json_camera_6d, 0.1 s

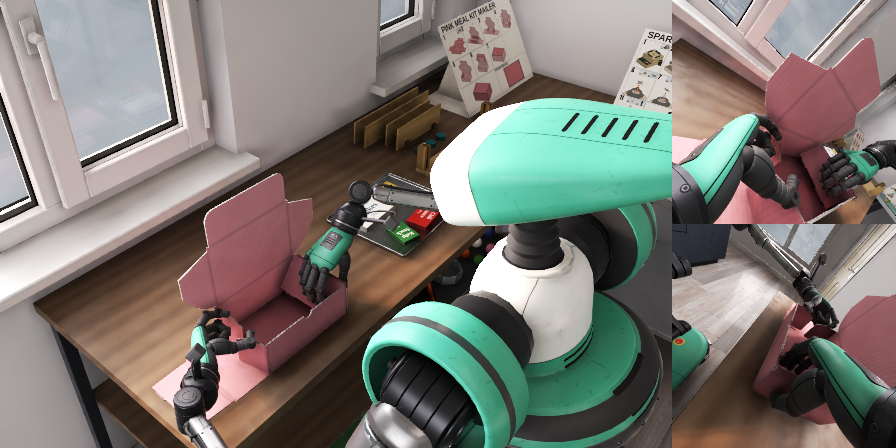R -11 147 1385, -1 87 49, -67 35 -65, 43, tips 15 21 124, 21 78 125, 4 81 125, -12 79 122, -28 78 109. L -186 191 1271, 68 -33 66, 73 43 -53, 39, tips 17 -9 112, 15 -82 114, 7 -44 74, -10 -40 66, -21 -39 60. Base. Camera 998, -1 -80 -60
{"right": {"position": [-0.011, 0.147, 1.385], "rotation": [0.739, 0.334, -0.586, -0.674, 0.353, -0.649], "gripper": 0.043, "thumb": [0.015, 0.021, 0.124], "index": [0.021, 0.078, 0.125], "middle": [0.004, 0.081, 0.125], "ring": [-0.012, 0.079, 0.122], "little": [-0.028, 0.078, 0.109]}, "left": {"position": [-0.186, 0.191, 1.271], "rotation": [0.108, -0.841, -0.531, 0.728, 0.430, -0.534], "gripper": 0.039, "thumb": [0.017, -0.009, 0.112], "index": [0.015, -0.082, 0.114], "middle": [0.007, -0.044, 0.074], "ring": [-0.010, -0.040, 0.066], "little": [-0.021, -0.039, 0.060]}, "base": [0.000, 0.000, 0.000]}

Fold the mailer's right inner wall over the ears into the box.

{"right": {"position": [-0.010, 0.153, 1.392], "rotation": [0.735, 0.313, -0.601, -0.677, 0.372, -0.635], "gripper": 0.036, "thumb": [0.015, 0.025, 0.124], "index": [0.021, 0.073, 0.125], "middle": [0.004, 0.078, 0.125], "ring": [-0.012, 0.079, 0.122], "little": [-0.028, 0.074, 0.109]}, "left": {"position": [-0.185, 0.205, 1.282], "rotation": [0.106, -0.842, -0.530, 0.729, 0.428, -0.534], "gripper": 0.046, "thumb": [0.001, -0.005, 0.110], "index": [0.010, -0.087, 0.114], "middle": [0.007, -0.044, 0.074], "ring": [-0.010, -0.041, 0.066], "little": [-0.021, -0.039, 0.060]}, "base": [0.000, 0.000, 0.000]}
